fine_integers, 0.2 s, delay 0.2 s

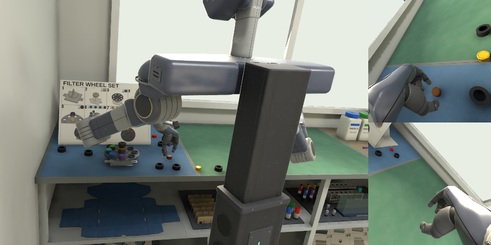R 373 -419 217, 0 0 -100, 100 0 0, 25, tips 15 19 124, 15 75 125, 6 44 74, -10 40 66, -21 39 59. L 482 -54 35, 0 0 -100, -41 91 0, 26, tips 15 -19 124, 15 -75 125, 6 -43 74, -10 -40 66, -22 -39 60. Base. Camera -666 556 613, 82 -48 -32, -47 -88 11
37319,-41909,21669,-22201,-22225,-15,2528,1521,1887,12433,1529,7478,12546,631,4351,7421,-1028,3997,6605,-2120,3928,5916,48227,-5423,3485,-6593,30713,43,2555,1519,-1850,12434,1524,-7475,12536,642,-4334,7383,-989,-3985,6585,-2163,-3873,5989,0,0,0

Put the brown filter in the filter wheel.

37321,-41896,21669,-22206,-22230,-11,2494,1504,1869,12432,1530,7430,12542,631,4356,7437,-1033,3996,6610,-2083,3929,5922,48167,-5696,1550,-6588,30719,56,1395,1530,-2637,12436,1533,-6585,12541,642,-4337,7397,-992,-3979,6577,-2142,-3867,5992,-2,-17,-2
